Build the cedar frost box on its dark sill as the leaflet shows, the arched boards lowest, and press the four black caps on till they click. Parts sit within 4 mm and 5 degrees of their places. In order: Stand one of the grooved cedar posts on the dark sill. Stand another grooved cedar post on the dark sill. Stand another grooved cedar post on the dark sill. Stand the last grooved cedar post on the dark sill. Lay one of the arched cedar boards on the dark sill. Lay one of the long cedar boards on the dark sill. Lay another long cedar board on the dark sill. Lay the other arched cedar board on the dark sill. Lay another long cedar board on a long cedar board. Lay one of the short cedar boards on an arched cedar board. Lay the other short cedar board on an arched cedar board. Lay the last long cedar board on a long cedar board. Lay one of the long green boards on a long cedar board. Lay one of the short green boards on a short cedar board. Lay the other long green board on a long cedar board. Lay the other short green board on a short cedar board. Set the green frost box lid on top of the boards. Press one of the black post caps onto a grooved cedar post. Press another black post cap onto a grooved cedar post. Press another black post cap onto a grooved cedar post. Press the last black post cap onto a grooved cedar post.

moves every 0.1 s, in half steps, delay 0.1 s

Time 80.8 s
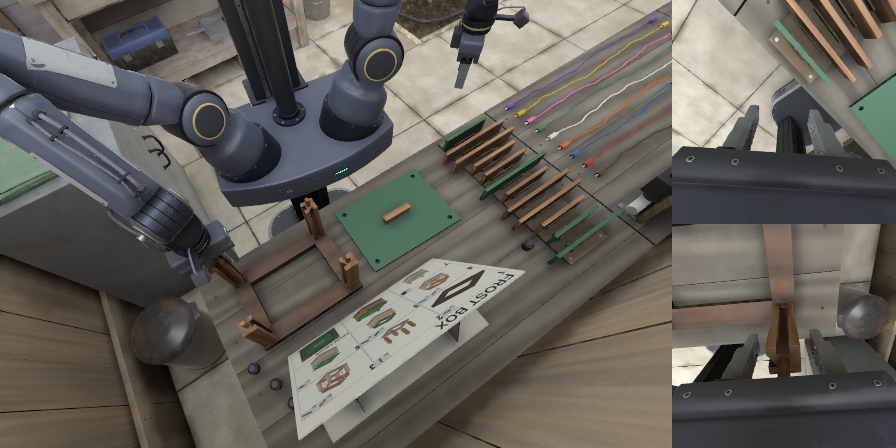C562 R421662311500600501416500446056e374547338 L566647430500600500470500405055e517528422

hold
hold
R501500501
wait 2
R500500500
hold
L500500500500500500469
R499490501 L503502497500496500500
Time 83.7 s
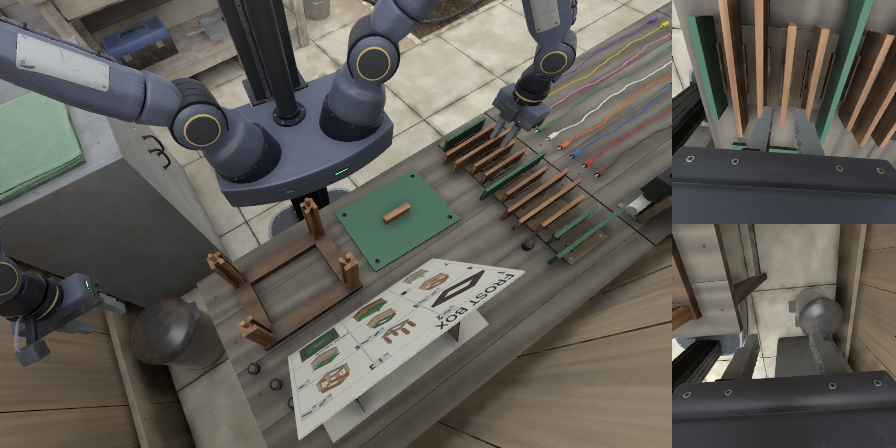C562 R375647281500600500416500446056e367548347 L589668394488599493554501416024e560545422

hold
hold
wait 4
L500512503
L501526501499500499500
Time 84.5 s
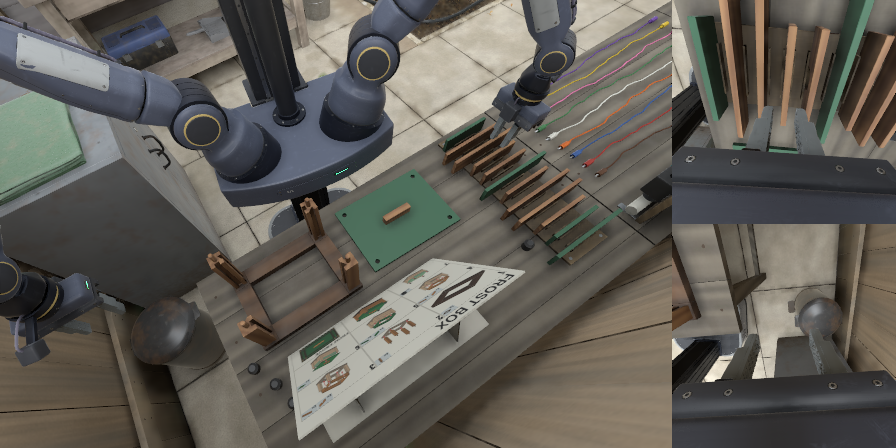C562 R375647281500600500416500446056e367548347 L589668394488599493554501416024e560545422

L501548501
L501560501499498499500
L501566501e548544497
L501558501
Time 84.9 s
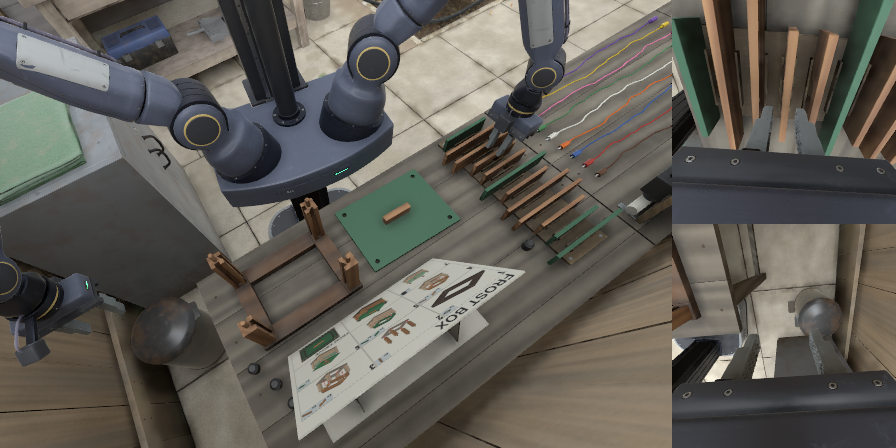C562 R375647281500600500416500446056e367548347 L590678394489599492554500416024e566550421

L501540501
L500524500
L499510501
hold
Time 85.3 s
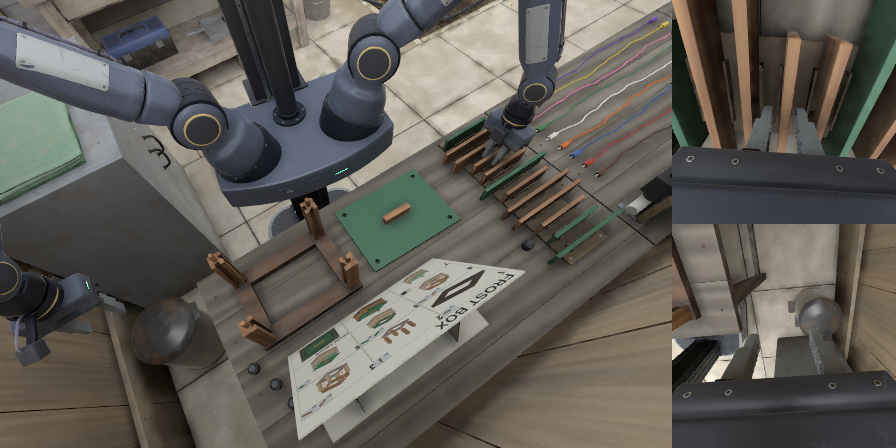C562 R375647281500600500416500446056e367548347 L590686394489599492554500416024e573556420

hold
L499498501500500500476
hold
hold
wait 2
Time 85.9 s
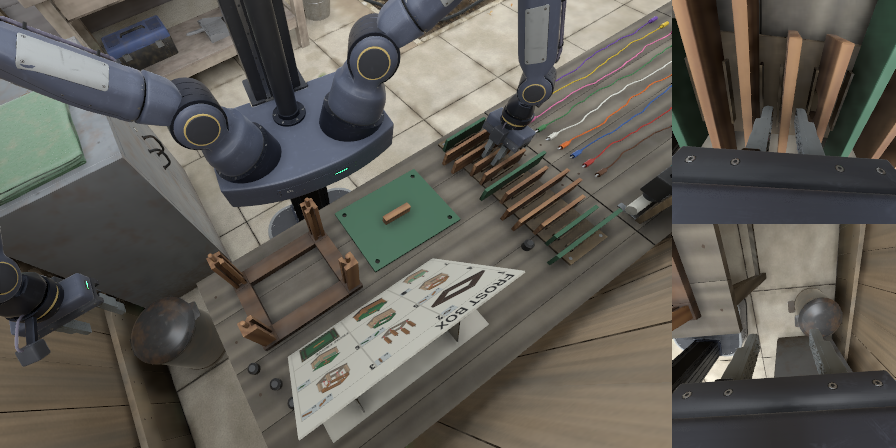C562 R375647281500600500416500446056e367548347 L590686394489599492554500416019e573557420

hold
hold
hold
L500482503
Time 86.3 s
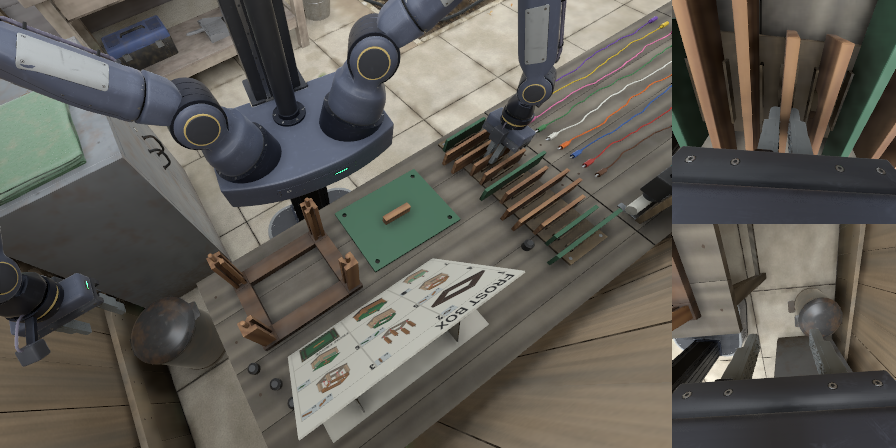C562 R375647281500600500416500446056e367548347 L590686394489599492554500416008e573557420

L499464501
L494438497500504500500
L486422494499510501500
L471414486500520500500
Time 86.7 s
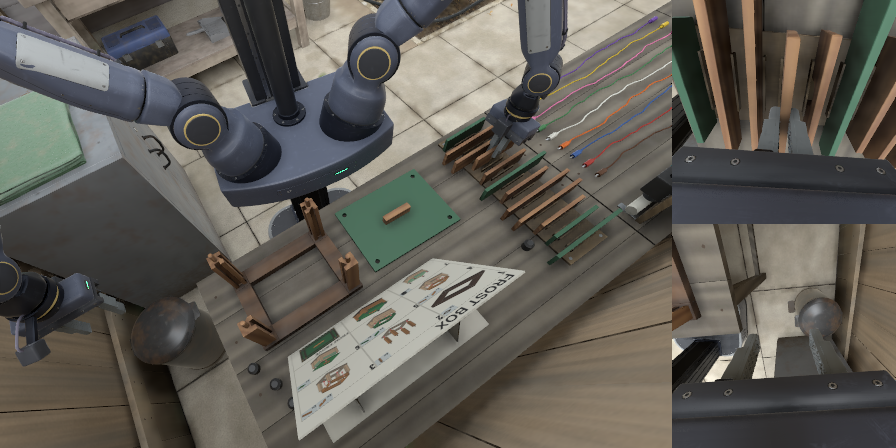C562 R375647281500600500416500446056e367548347 L589677393489599493553500415008e568552421

L453422478500528500500
L438428467500534500500
L428432462499538501500
L420436456499538501500
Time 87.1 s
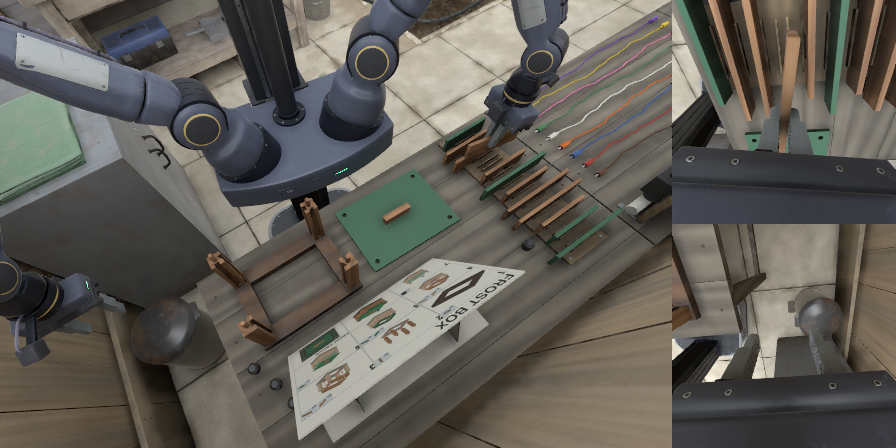C562 R375647281500600500416500446056e367548347 L579661388488599495534500406008e554541422

L417442453501536501500
L413446452501536501500
L413448452499534501500
L412452450499532501500
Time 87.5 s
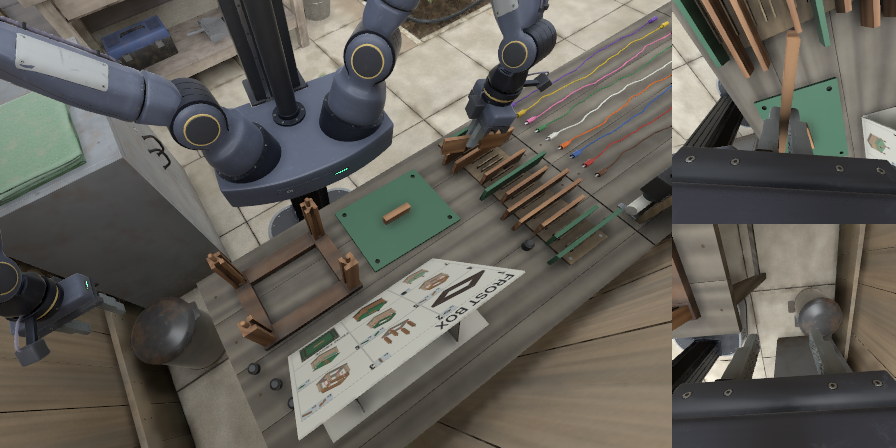C562 R375647281500600500416500446056e367548347 L561649378487599499508500400008e542534423

L411454449500532500500
L409458447501532501500
L411460446500532503500
L411462446500532503500
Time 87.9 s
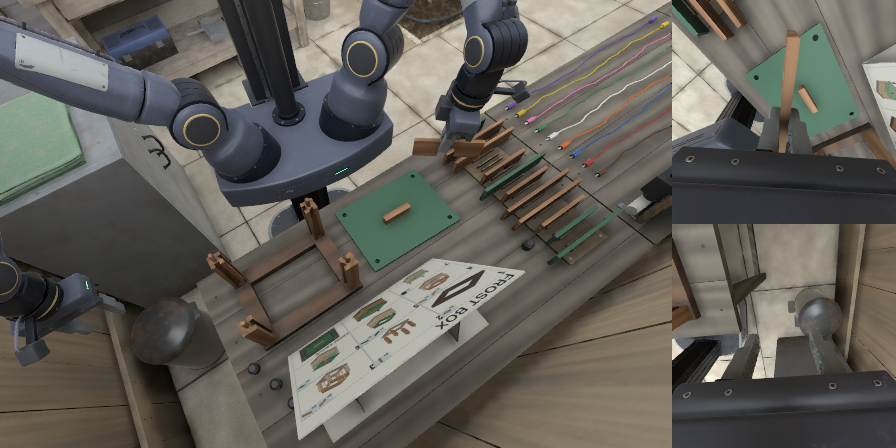C562 R374647281500600500416500446056e367548347 L542640367487599503485501401008e536532425

L408464443499532501500
L408468443499532501500
L405470443499532501500e554520443
L405474443500534503500e556526425
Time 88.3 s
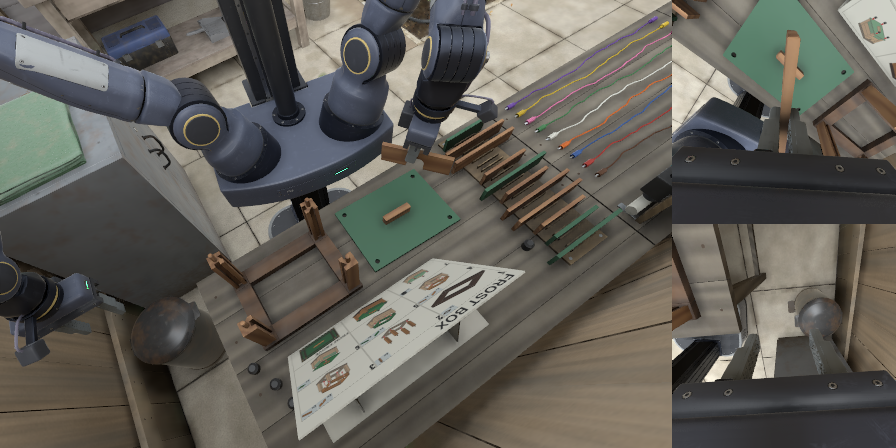C562 R374647281500600500416500446056e367548347 L523633356488599506462501408008e541533420

L407476441500534503500e547528406
L408482443499536501500e531528394
L409486444499536501500
L411492446500538500500
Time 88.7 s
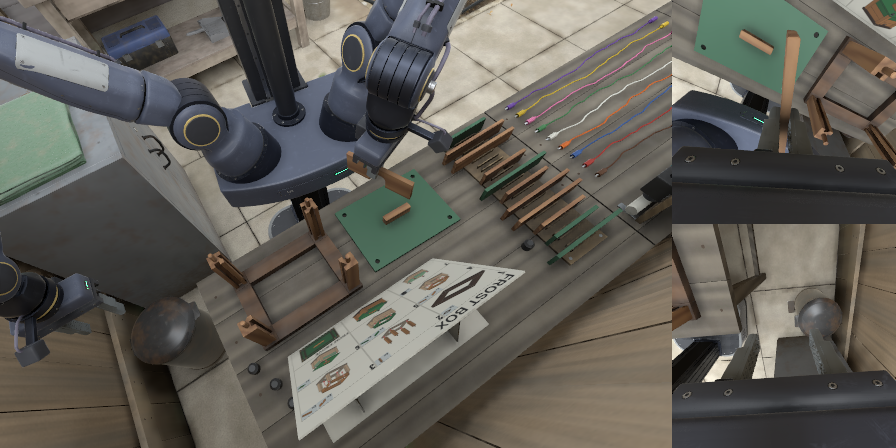C562 R375647281500600500416500446056e367548347 L503628344489599509440500420008e550539401

L418498448500538500500
L423510451499536501500
L429520454499532501500
L442532463499524501500e473538416
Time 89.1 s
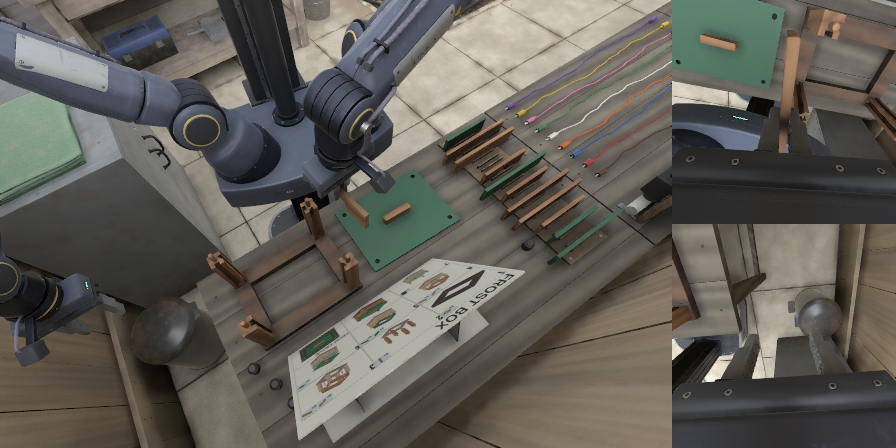C562 R374647281500600500416500446056e367548347 L486629333492599511421500439008e548545378

L459536475499514501500
L477534486
L492524497
L501510501500500500500
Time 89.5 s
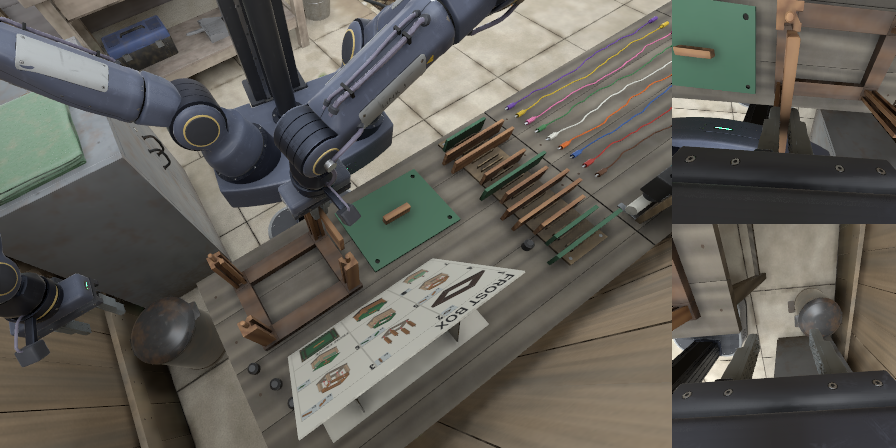C562 R374647281500600500416500446056e367548347 L478636327492599512416500446008e542552365

L503502503
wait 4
L503498503
hold
hold
hold
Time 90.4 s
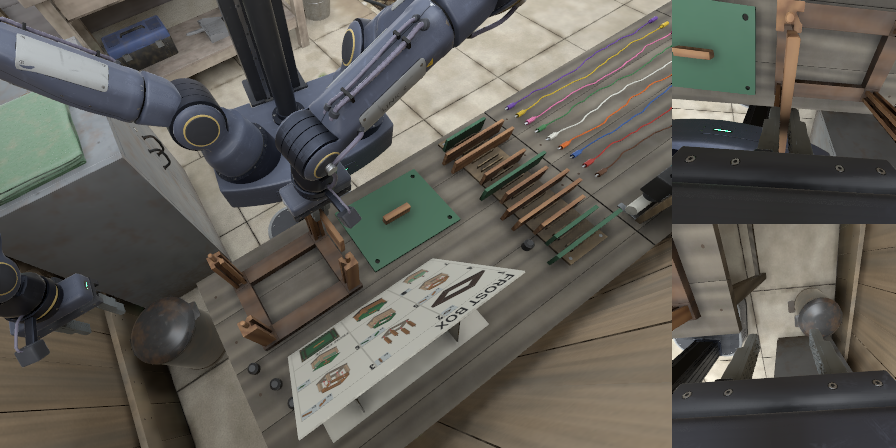C562 R374647281500600500416500446056e367548347 L478637327493599512416500446008e542552364

L503498503
L504498502497500500500
L507502502
L504506502
L503510503
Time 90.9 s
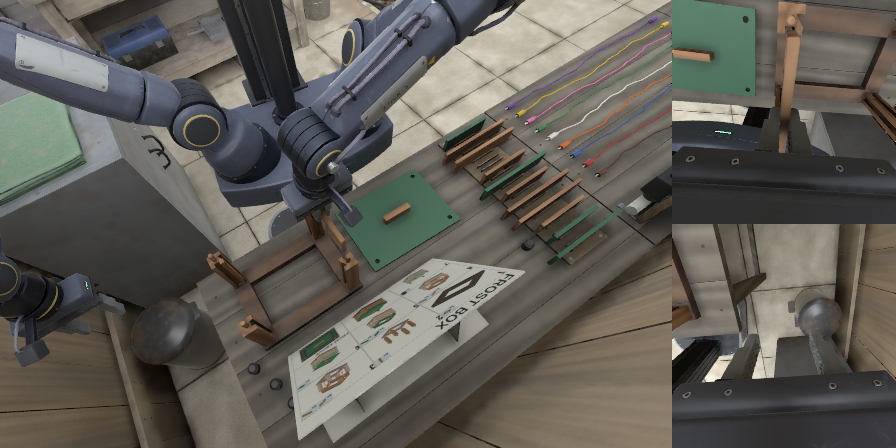C562 R374647281500600500416500446056e367548347 L479637327493599511416500446008e543552365

L500510503
L500510503
L500510503
L501510504
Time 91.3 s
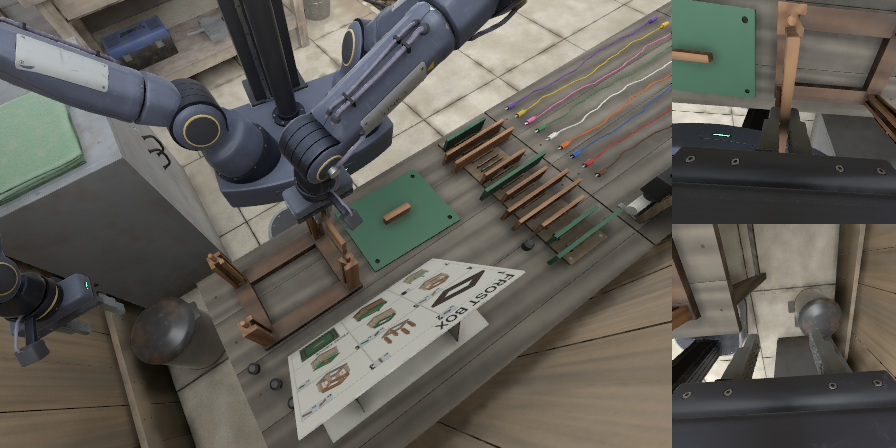C562 R374647281500600500416500446056e367548347 L479640327493599511416500446008e543553364

L501510504
L503510503
L501510501
L501510501
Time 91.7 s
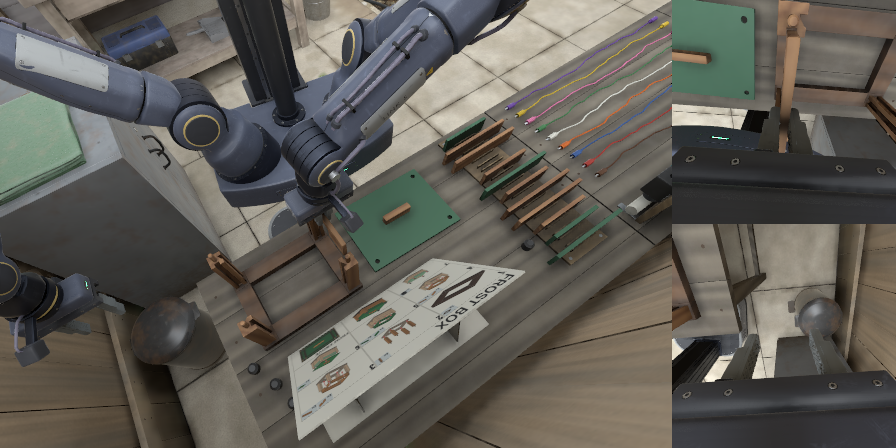C562 R374647281500600500416500446056e367548347 L479642327493599511416500446008e542553363

L500510503
L500510503
L501510504
L503510503
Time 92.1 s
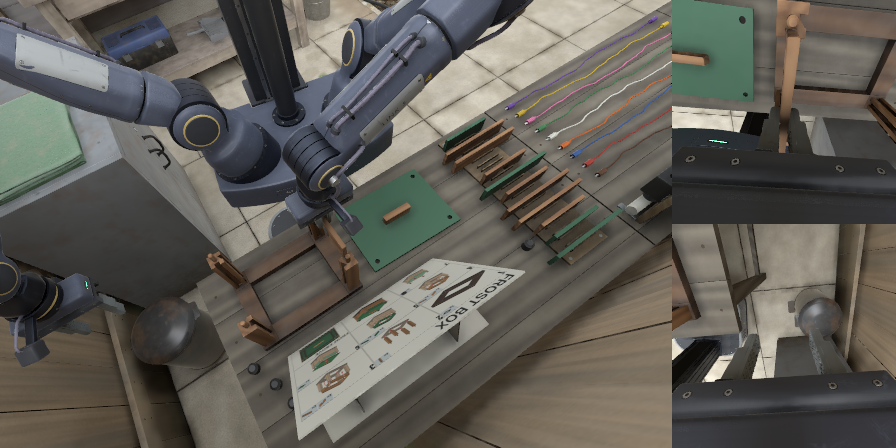C562 R374647281500600500416500446056e367548347 L479645327493599511416500446008e542554362

L501510501
L500510503
L500510503
hold
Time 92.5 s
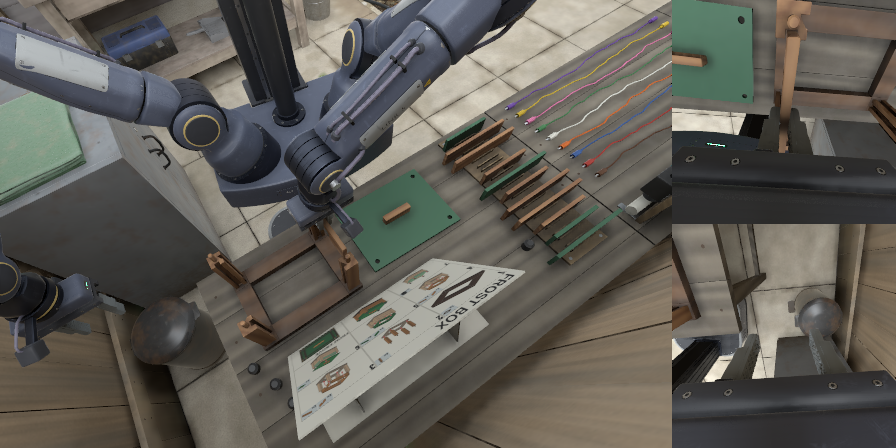C562 R374647281500600500416500446056e367548347 L479647327493599511416500446008e542555361

L501502501
Le504508496
hold
hold
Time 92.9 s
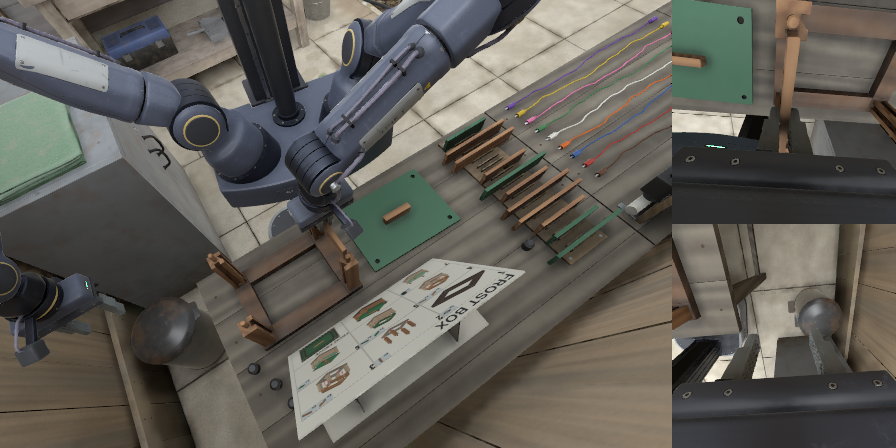C562 R374648281500600500416500446056e367548347 L479648327493599511416500446008e542556360

hold
L501510504
L501522504
L500540503
L500554503
